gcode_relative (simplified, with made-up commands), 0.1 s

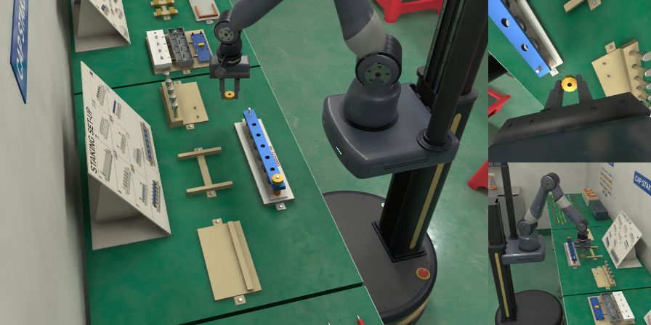R 416 -177 910, 1 -1 -100, 98 -22 1, 27. Base. Camera 698 1082 1925, -18 -68 -71, -97 25 0

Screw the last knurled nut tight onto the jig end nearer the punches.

G91 G1 X-8.0 Y14.8 Z-1.2 A-0.1 B0.0 C3.3 S0.0
